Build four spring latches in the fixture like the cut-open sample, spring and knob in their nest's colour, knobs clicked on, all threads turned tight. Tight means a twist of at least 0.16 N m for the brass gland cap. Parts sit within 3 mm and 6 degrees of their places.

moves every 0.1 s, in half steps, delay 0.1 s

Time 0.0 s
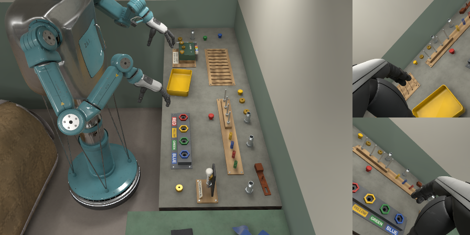C545 R476716495500600500599500488096t515488623i521606624m504606625e406699448 L480710593500600500401500512096t515512623i521394624m504394625e429703651

hold
Rm500498500
Ri498500500m500481499
Ri496500500m500456485
Ri495500500m501444462
Rm502458456
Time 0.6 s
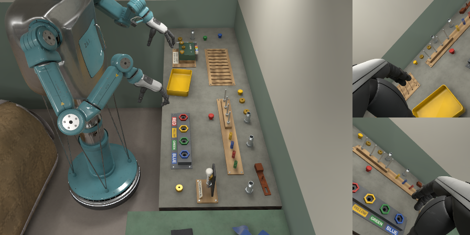C545 R476716495500600500599500488086t515488623i518605624m504573618e406699448 L480710593500600500401500512096t515512623i521394624m504394625e429703651

Ri498500500m502481468
Rm501496486
Rm501499493
Rm500500495
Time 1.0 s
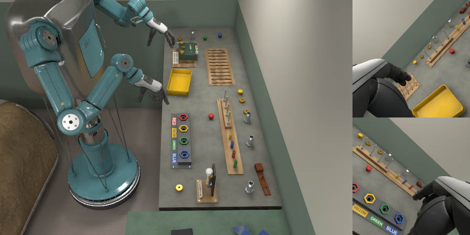C545 R476716495500600500599500488072t515488623i516605624m506544578e406699448 L480710593500600500401500512096t515512623i521394624m504394625e429703651

R503506490 L503508512
R508516471500502500500 L510518529
R514530449 L518534553
R521542430500504500500 L526546574
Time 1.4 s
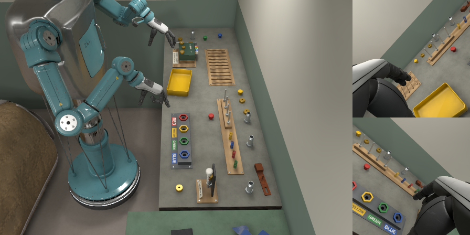C545 R477718491500600500599500487072t515488623i516605624m506544574e405698447 L481713597500600500401500512096t515512623i521394624m504394625e427702653

R522550420500504500500 L529554588
R524552420500504500500 L531558592
R519550434500504500500 L531560594
R513542455 L531560594
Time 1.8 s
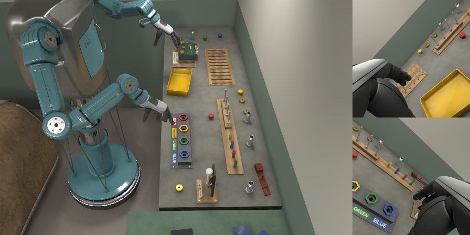C545 R481728475499600500599501485072t515488623i516605624m506544574e397696441 L487724615500600500401500512096t515512623i521394624m504394625e415698666

R506528475 L531562590
L529562586
L523556568
R500500500 L516546547
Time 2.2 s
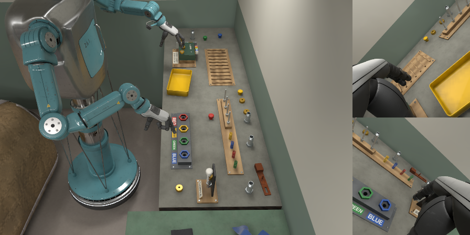C545 R482733470500600500599500484072t515488623i516605624m506544574e394695440 L494737633500600500401500512096t515512623i521394624m504394625e407693673

L508532523
L503514510
hold
hold
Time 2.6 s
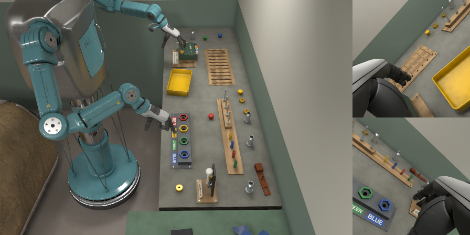C545 R482733470500600500599500484072t515488623i516605624m506544574e394695440 L495742638500600500401500512096t515512623i521394624m504394625e406693673

L500500498
B502497501
B508490503
B516480507
B524470510
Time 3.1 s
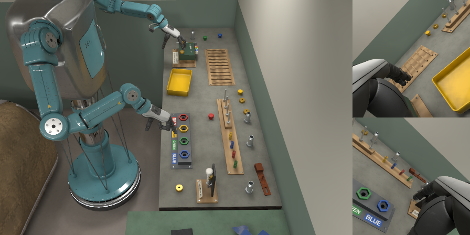C545 R484733469500600500599500484072t515488623i516605624m506544574e396695438 L496742636500600500401500512096t515512623i521394624m504394625e406693671

B531462513
B536457515
B539453516
B540451516
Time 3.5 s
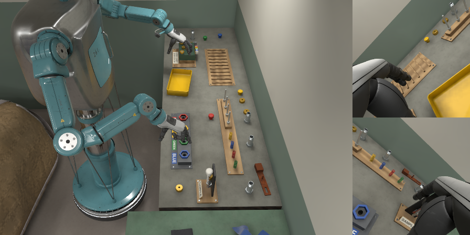C545 R500733454500600500599500488072t515488623i516605624m506544574e411695422 L505742622500600500400500508096t515512623i521394624m504394625e413693656

B540452516
B538454516
B534458515
B528465512
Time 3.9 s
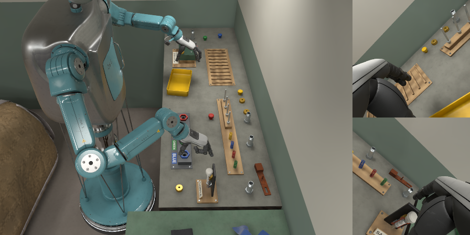C545 R520733437500600500600500493072t515488623i516605624m506544574e432695401 L517742605500600500400500503096t515512623i521394624m504394625e423693635

B522473509
B514482506
B506492503
hold
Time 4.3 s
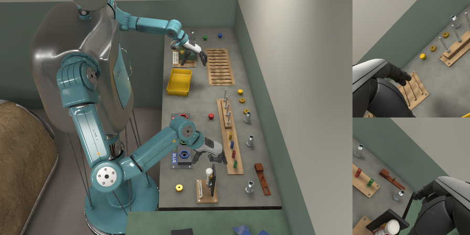C545 R530734429499600500600501496072t515488623i516605624m506544574e446695389 L523742597500600500400500500096t515512623i521394624m504394625e429693622

hold
hold
hold
hold
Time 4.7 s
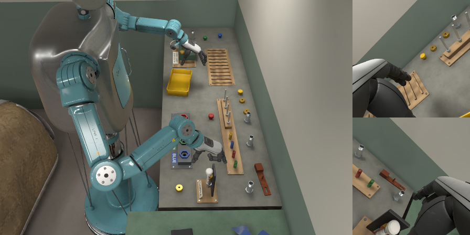C545 R530733430500600500600500496072t515488623i516605624m506544574e446695389 L522742598500600500400500500096t515512623i521394624m504394625e429693622

hold
hold
hold
hold
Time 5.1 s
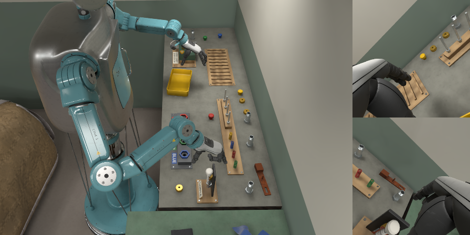C545 R530733430500600500600500496072t515488623i516605624m506544574e446695389 L522742598500600500400500500096t515512623i521394624m504394625e429693622

R500498500e504506498 L500498500e500506504
Re506512496 Le502510506
Re508516495 Le503512508
Re510518495 Le503514510
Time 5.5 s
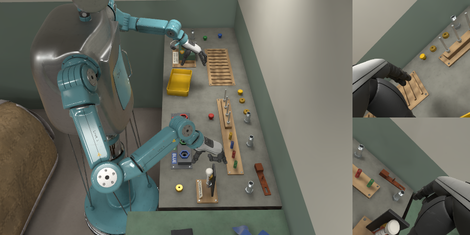C545 R530733430500600500600500496072t515488623i516605624m506544574e446697389 L522742598500600500400500500096t515512623i521394624m504394625e429694622

R500498500e511522493 Le505516512
Re511526493 L500498500e505520512
Re513528493 Le507520513
Re515528493 Le507522513
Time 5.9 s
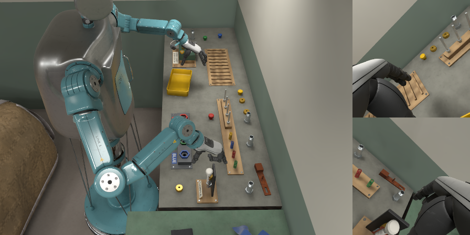C545 R530733430500600500600500496072t515488623i516605624m506544574e448701387 L522742598500600500400500500096t515512623i521394624m504394625e430698625

Re517530493 Le507522513
Re520530494 Le509522513
Re520530494 Le509522513
Re520530494 Le509522513
